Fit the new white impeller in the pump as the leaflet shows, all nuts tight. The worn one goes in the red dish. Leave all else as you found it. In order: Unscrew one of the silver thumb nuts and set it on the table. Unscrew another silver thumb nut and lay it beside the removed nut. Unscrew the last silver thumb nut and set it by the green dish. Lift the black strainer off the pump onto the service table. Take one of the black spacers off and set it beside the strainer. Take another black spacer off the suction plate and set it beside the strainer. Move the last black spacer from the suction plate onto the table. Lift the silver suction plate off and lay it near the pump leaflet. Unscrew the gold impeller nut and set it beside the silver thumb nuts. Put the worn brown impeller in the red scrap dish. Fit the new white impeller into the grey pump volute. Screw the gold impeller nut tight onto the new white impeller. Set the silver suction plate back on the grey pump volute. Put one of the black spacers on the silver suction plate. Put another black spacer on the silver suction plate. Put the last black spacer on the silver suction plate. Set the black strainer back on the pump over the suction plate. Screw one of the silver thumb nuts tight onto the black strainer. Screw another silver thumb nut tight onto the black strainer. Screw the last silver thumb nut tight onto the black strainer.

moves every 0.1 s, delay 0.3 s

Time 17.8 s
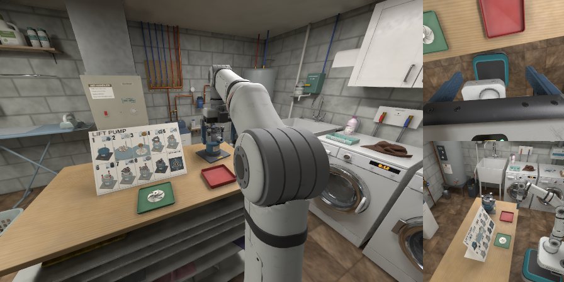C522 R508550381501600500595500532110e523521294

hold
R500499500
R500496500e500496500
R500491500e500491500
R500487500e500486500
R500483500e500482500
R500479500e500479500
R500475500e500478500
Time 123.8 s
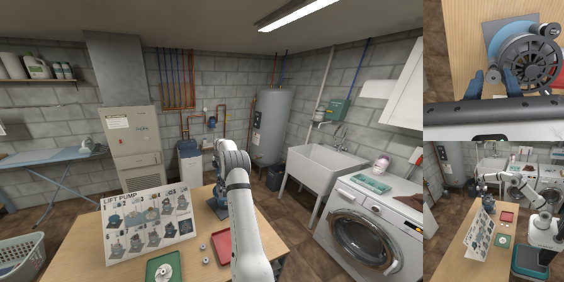C522 R512641444501600500539500408034e521560354

R500500500500558500500
R500500500500558500500
R501499499500558500500
R500499499500554500466
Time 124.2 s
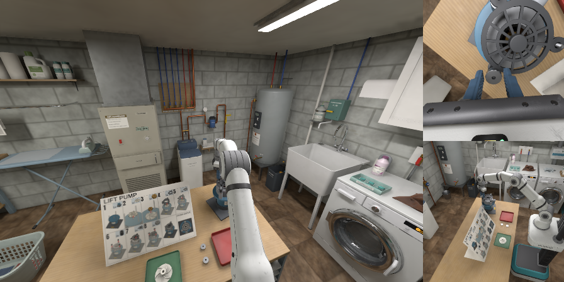C522 R512641445500600500458500409034e521560354

R500499500500535500500
R500500500500514500500
hold
R500500500500496500500
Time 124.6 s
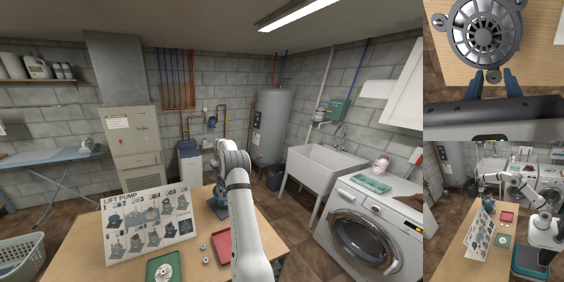C522 R513641444500600500406500465033e521560354

R500499500500476500500
R500498500500455500500
R500497500500444500500
R500496500500443500500
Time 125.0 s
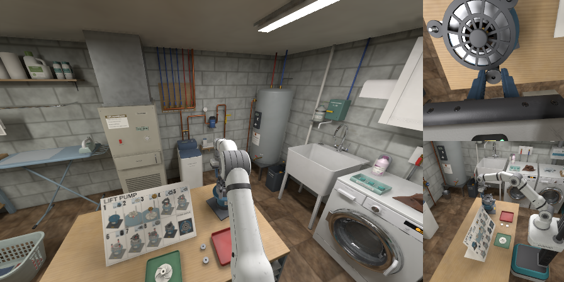C522 R512641444500600500406500465026e521560354

R500496500500442500500
R500496500500442500500
R500496500501442500500
R500496500501442500500
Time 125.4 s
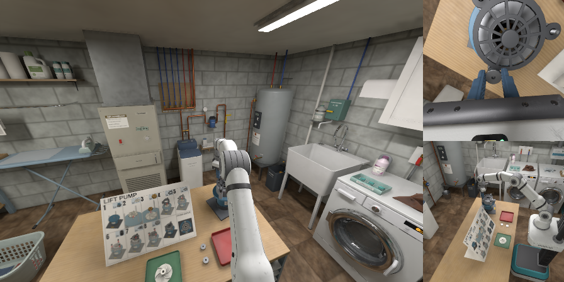C522 R512641444500600500458500409026e521560354

R500496500500442500500
R500496500501442500500
R500496500501442500500
R500496500501442500500
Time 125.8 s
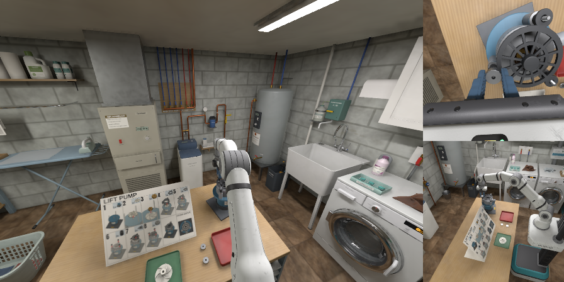C522 R513641444500600500539500408026e521560354

R500496500501442500500
R500496500501442500500
R500496499501442500500
R500496499501442500500
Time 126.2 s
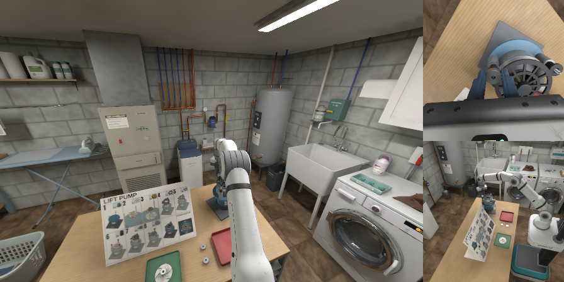C522 R512641444500600500594500467026e521560354

R500496499500442500500
R501496499500441500500
R501496500500441500500
R501496500501442500500
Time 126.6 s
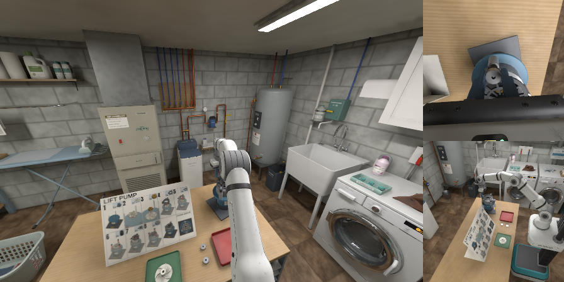C522 R512641444500600500588500548026e521560354

R501496500501442500500
R501496500501442500500
R501496500501442500500
R501496500501442500500
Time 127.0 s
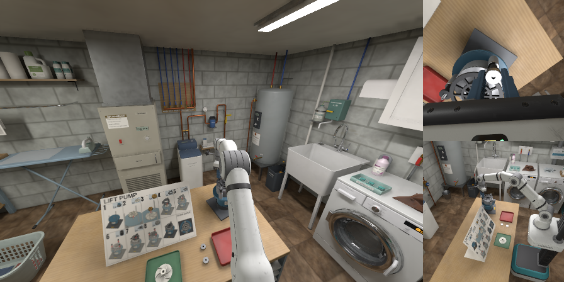C522 R512640444500600500523500597026e521560354

R501496500501442500500
R501496500501442500500
R501496500501442500500
R501496500501446500500
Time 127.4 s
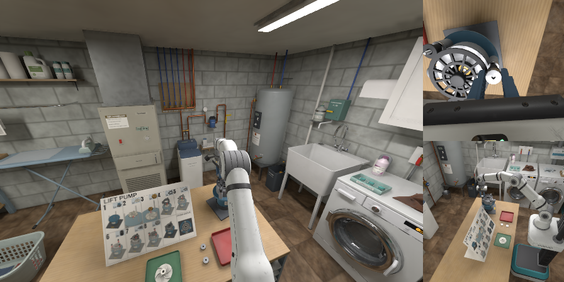C522 R512640444500600499444501583026e521560354

R501496500501465500500
R500496500501486500500
hold
hold
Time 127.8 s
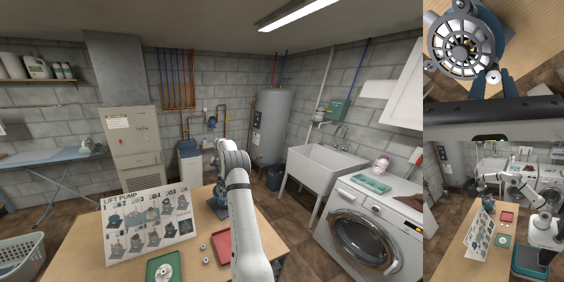C522 R513640444500600499402501519026e521560354

R500496500501500500510
R500496500501500500508
hold
hold
R500502499500505500500
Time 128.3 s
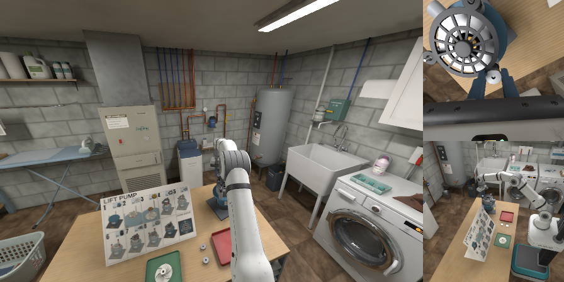C522 R512640444501600500401501513026e521560354

R500504500499524501500
R501504500499544501500
R501503499500555500500
R500501499500558500500
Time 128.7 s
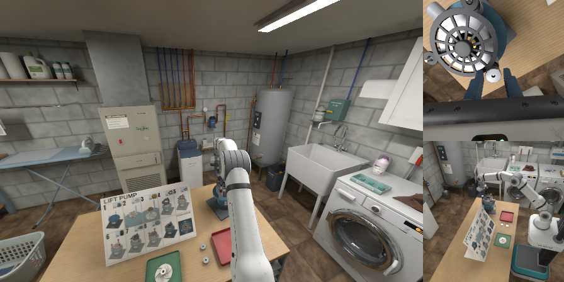C522 R512640444500600500402500519034e521560354

R499499499500558500500
R500500500500558500500
R500500500499558500500
R500500500499558500500
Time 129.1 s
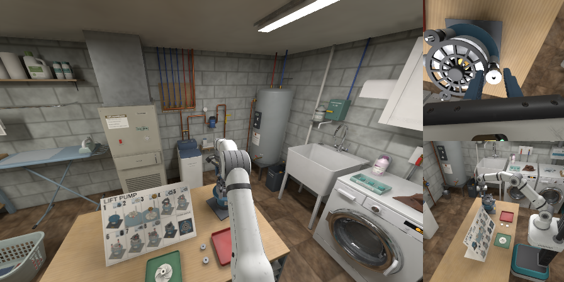C522 R512640444500600500444500583034e521560354

R500499500500558500500
R500500500500558500500
R500499499500558500500
R500500500500558500500
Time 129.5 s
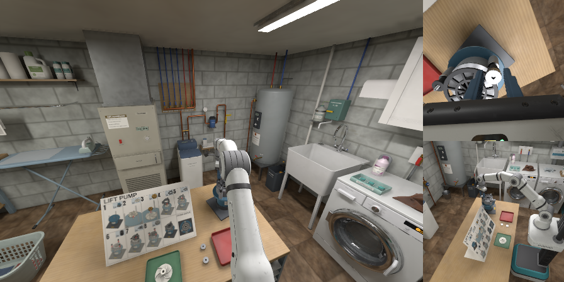C522 R513641444500600500523500597034e521560354

R500499500500558500500
R500500500500558501500
R500500500500558501500
R501500500500558500500
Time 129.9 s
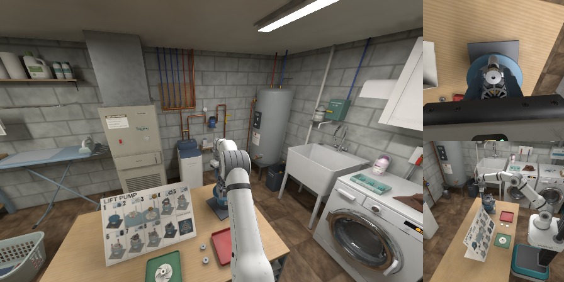C522 R512641444501600500588499548034e521560354

R500499500499558500500
R500499499500558500500
R500500499500558500500
R500500499500558500500
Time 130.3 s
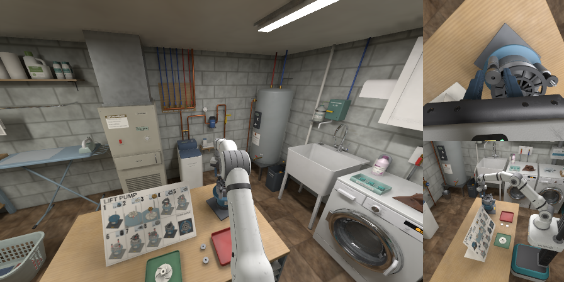C522 R513641445500600500594500467034e521560354

R500500500500558501500
R500499501500558501500
R500499500500558500500
R500499500500558500500
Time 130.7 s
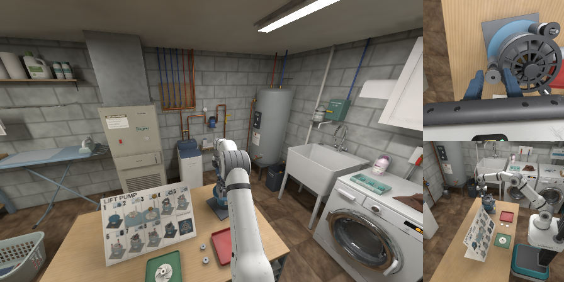C522 R512641444501600500539500408034e521560354

R500500499500558500500
R501500500500558500500
R500500500500558500500
R500500500500554500466
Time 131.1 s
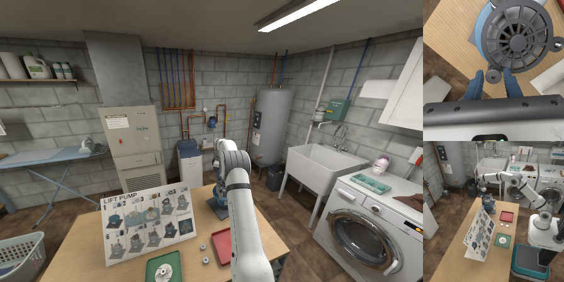C522 R512640445500600500458500409034e521560354

R500499499500535500500
R500499499500514500500
hold
hold
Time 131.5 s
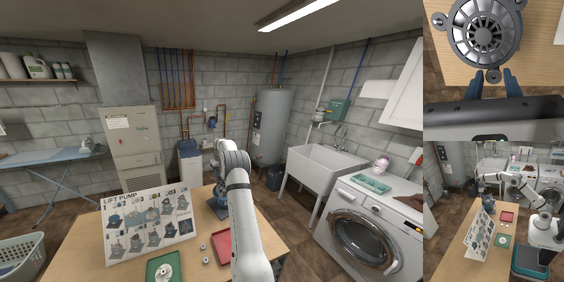C522 R513641444500600500406500465034e521560354

hold
R500500500500496500500
R500499500500477500500
R500498500500456500500
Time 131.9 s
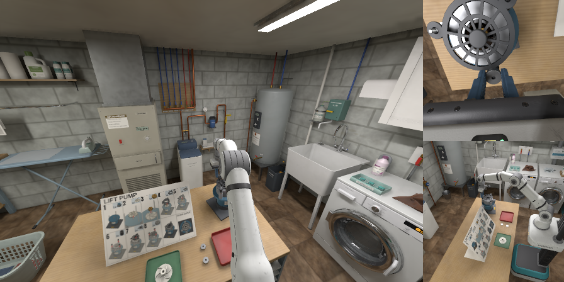C522 R512640444500600500405500470025e521560354

R500496500500444500500
R500495500500442500500
R500495500500442500500
R500495500501442500500
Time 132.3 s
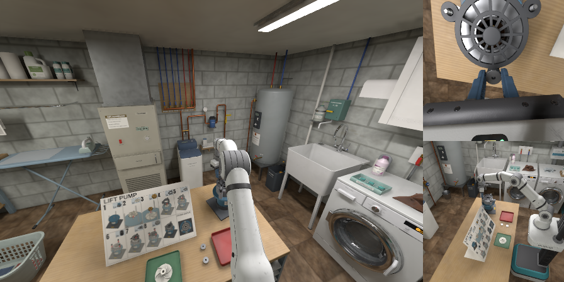C522 R513640444500600500425500434025e521560354

R500495500501442500500
R500495500500442500500
R500495500500442500500
R500496500500442500500
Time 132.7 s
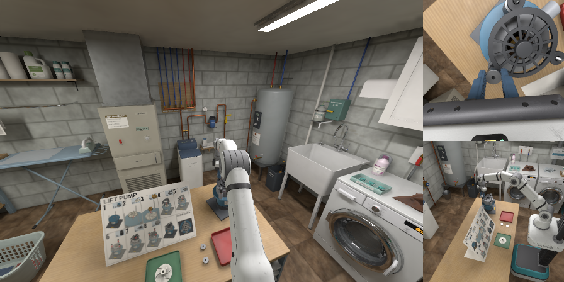C522 R513640444501600500498500400025e521560354

R500496499501442500500
R500496499501442500500
R500496499500442500500
R500496499500442500500
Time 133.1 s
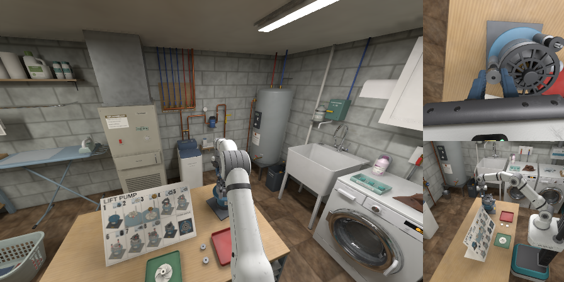C522 R513640444500600500573500432025e521560354

R500496499500442500500
R500496499500442500500
R501496499500441500500
R501496499500441500500
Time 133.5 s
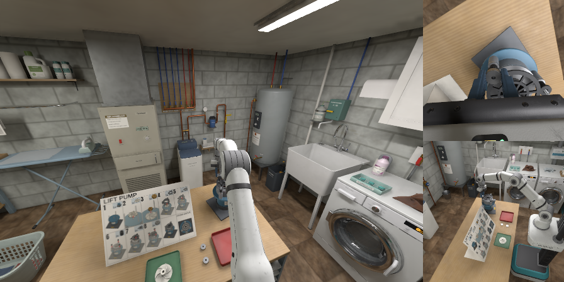C522 R512640444500600500600500508024e521560353

R501496499501442500500
R501496499501442500500
R501496499501442500500
R501496499501442499500
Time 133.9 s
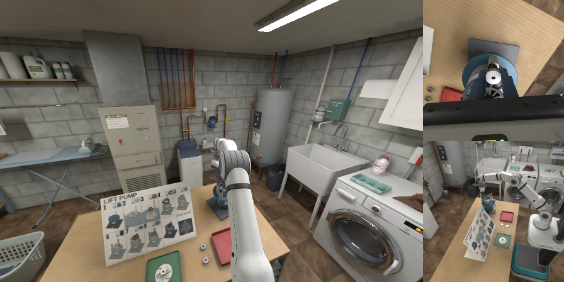C522 R512640444500600500561500580024e521560354

R501496500501442500500
R501496500501442500500
R501496500501442500500
R501496500501442500500
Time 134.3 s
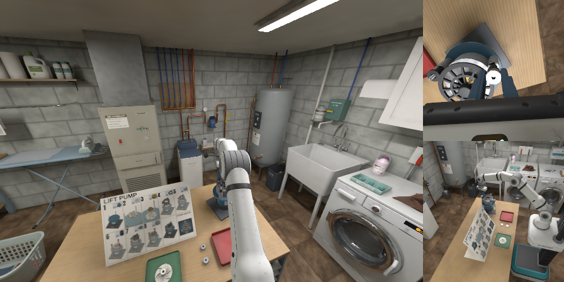C522 R512640444500600500482500598024e521560354

R501497500501442500500
R501497500501446500500
R501497501501465500500
R501497501501486500500
